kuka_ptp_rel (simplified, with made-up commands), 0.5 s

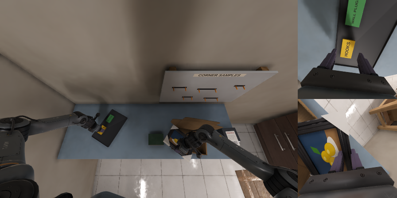R joints 49 43 -90 99 -66 -14 71, 299 -173 180, -25 19 -95, -89 34 30, 26. L joints 40 64 -100 79 -31 -10 -92, 290 479 67, 0 0 -100, -23 -97 0, 65. Torso joints 744. Base. Head 15 63. Camera 221 17 1007, 44 12 -89, 26 -96 0

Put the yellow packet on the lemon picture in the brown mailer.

R: PTP_REL {A1 -0.29, A2 6.65, A3 -8.79, A4 -3.17, A5 15.78, A6 -13.34, A7 -36.57}
R: GRIP(0.0)
